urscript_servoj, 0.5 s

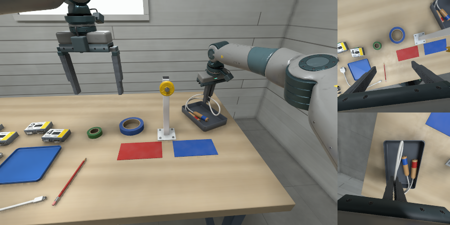R joints 106 13 -113 45 -72 72 8, 873 -173 90, 28 2 -96, -34 94 -8, 5. L joints 130 35 -110 87 121 -97 48, 609 235 259, 0 0 -100, 0 -100 0, 128. Torso joints 571. Camera 146 3 468, 85 2 -53, 2 -100 0
servoj([1.8490, 0.2318, -1.9782, 0.7777, -1.2607, 1.2650, 0.1443]) # right
rq_move(245) # right
servoj([2.2701, 0.6158, -1.9180, 1.5154, 2.1198, -1.6869, 0.8329]) # left
rq_move(0) # left
set_torso([0.571])

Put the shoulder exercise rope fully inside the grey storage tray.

servoj([1.7824, 0.1858, -1.9943, 0.6479, -1.2026, 1.3342, 0.4821]) # right
rq_move(254) # right
